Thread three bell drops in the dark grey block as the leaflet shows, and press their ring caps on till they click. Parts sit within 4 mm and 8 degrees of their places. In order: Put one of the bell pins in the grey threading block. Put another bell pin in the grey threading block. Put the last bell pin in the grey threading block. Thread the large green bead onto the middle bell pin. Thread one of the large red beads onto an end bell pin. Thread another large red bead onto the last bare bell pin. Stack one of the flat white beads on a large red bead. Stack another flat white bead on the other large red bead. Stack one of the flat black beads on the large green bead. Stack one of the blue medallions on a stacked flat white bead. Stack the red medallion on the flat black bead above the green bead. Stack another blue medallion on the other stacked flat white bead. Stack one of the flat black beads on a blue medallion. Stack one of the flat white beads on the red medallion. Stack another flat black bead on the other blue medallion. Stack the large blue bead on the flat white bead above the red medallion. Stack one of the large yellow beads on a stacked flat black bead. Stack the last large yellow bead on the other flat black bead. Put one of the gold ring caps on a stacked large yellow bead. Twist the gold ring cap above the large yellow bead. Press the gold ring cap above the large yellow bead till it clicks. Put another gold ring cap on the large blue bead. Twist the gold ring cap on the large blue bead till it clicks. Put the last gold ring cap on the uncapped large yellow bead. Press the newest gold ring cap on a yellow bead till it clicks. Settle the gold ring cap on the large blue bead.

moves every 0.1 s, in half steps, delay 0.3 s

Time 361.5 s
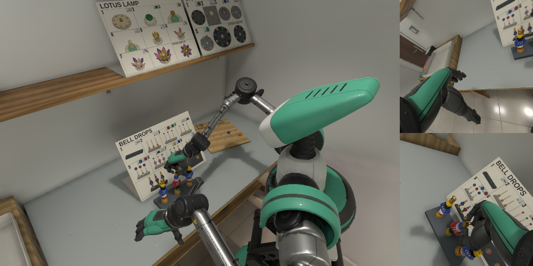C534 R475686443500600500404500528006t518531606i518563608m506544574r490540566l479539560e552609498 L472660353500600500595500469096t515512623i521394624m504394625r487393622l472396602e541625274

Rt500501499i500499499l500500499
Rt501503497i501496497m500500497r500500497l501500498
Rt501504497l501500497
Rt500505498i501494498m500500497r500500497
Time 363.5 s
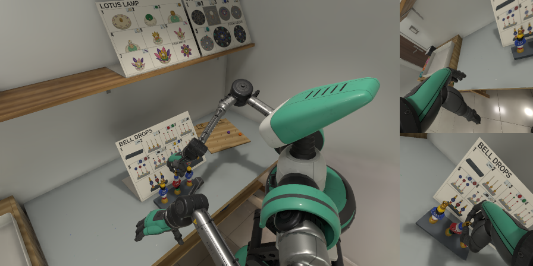C534 R476686443500600500424500565002t518534606i518558608m506545563r490542556l478541551e545609490 L472660353500600500595500469096t515512623i521394624m504394625r487393622l472396602e541625274

R500500500
Re499496496
hold
hold
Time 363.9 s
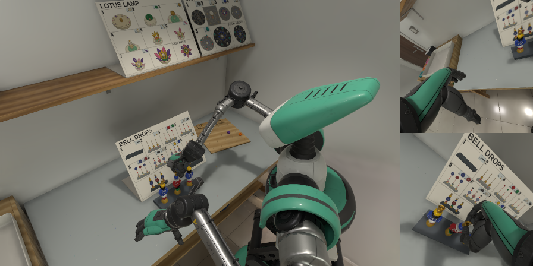C534 R476686443500600500435500576002t518534606i518558608m506545562r490542556l478541551e543609487 L472660353500600500595500469096t515512623i521394624m504394625r487393622l472396602e541625274

Rt500503499i501496498l500501500
Rt500501500i500499500l500501500
Rt500499500i500501500l500499500
Rt500498500i500501500l500499500
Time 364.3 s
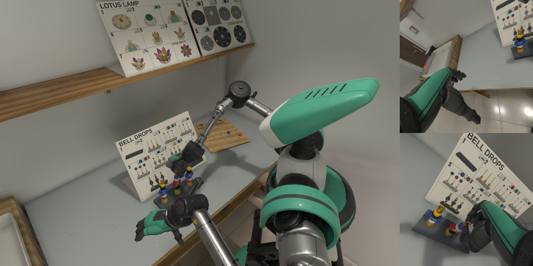C534 R476686443500600500435500576002t518534606i518558608m506545562r490542556l478541551e543609487 L472660353500600500595500469096t515512623i521394624m504394625r487393622l472396602e541625274

Rt500498500i500502500
Rt500497500i499502500
Rt500494500i499508500m500499502r500499502l501500501
Rt500495500m500499506r500499504l501500503
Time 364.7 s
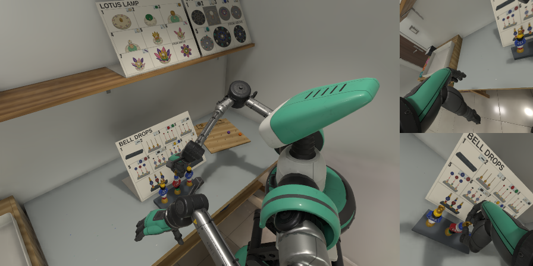C534 R476686443500600500435500576004t518533606i518559608m506545562r490542556l478541551e543609487 L472660353500600500595500469096t515512623i521394624m504394625r487393622l472396602e541625274

Rt500497500i500505500l501498504
Ri500501500m500500506r500499507l501499505
R500496500m500500506r500499505l500500503
R500482500m500500505r500499505l500500503
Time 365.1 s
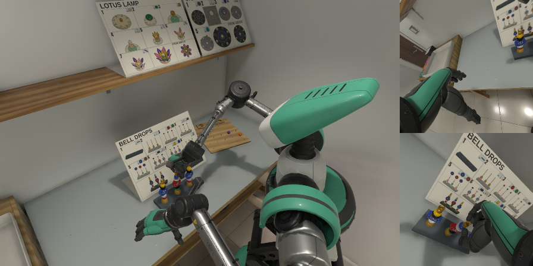C534 R476687443500600500435500576013t518527606i518566608m506544565r490541558l478541552e543609487 L472660353500600500595500469096t515512623i521394624m504394625r487393622l472396602e541625274

R500468500
R503458497l501499502
R508460493503500503500m500500501e511474498
R514472485507500508500l500500501
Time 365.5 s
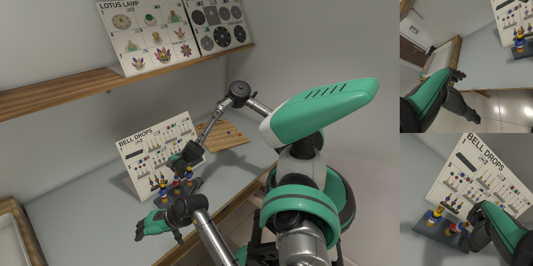C534 R476685443500600500435500576014t518526606i518567608m506544573r490540564l478540557e543608487 L472660353500600500595500469096t515512623i521394624m504394625r487393622l472396602e541625274

R518484479511500509500
R517494477509500508500
R512496484507500505500
hold
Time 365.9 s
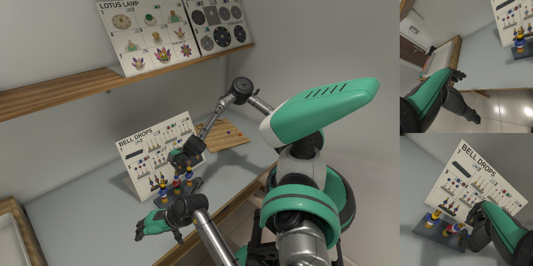C534 R477678442497600502435496576014t518526606i518567608m506544574r490540566l479539559e545604486 L472660353500600500595500469096t515512623i521394624m504394625r487393622l472396602e541625274

R502500499501500502500
R500500500
hold
hold
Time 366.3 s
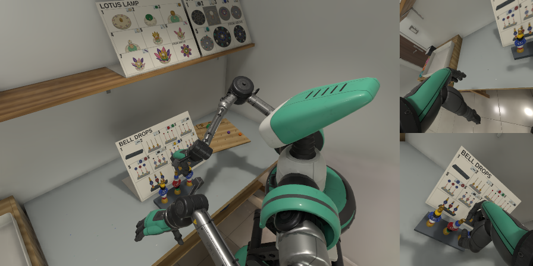C534 R480677438493599508435490576014t518526606i518567608m506544574r490540566l478539559e544602483 L472660353500600500595500469096t515512623i521394624m504394625r487393622l472396602e541625274

R500512500
R500522500
R498522501
R498516501
R498514501
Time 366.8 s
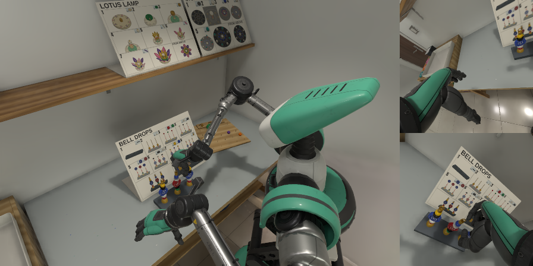C534 R480678438493599508436489576014t518526606i518567608m506544574r490540566l478539559e543603483 L472660353500600500595500469096t515512623i521394624m504394625r487393622l472396602e541625274

R500510500
R500510500
Ri499501501
hold
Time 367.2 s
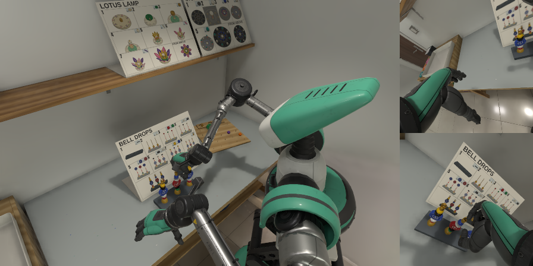C534 R479681438493599508436489576013t518526606i518566607m506544574r490540566l478539559e542605483 L472660353500600500595500469096t515512623i521394624m504394625r487393622l472396602e541625274

R501508502
Ri499501502
R501512502
R500518503
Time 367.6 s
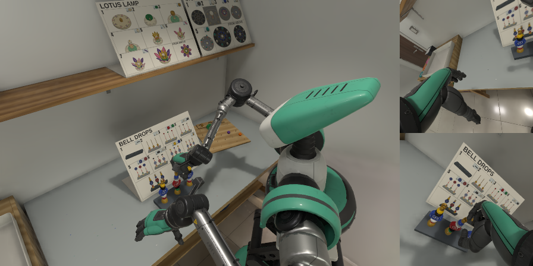C534 R479681438492599508436489576013t518526606i517566606m506544574r490540566l478539559e542605483 L472660353500600500595500469096t515512623i521394624m504394625r487393622l472396602e541625274

R500522503i499501503
R500524503
Ri499502504
R501522502498500494500
Ri499503505
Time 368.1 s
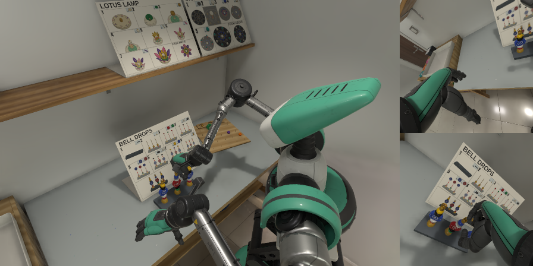C534 R479682439491599509436488576013t518526606i518566606m506544574r490540566l478539559e542605483 L473660353500600500595500469096t515512623i521394624m504394625r487393622l472396602e541625274

R500520500
R502510499i499504506
R503498497i498504506e504490499
R502486499
R502478499
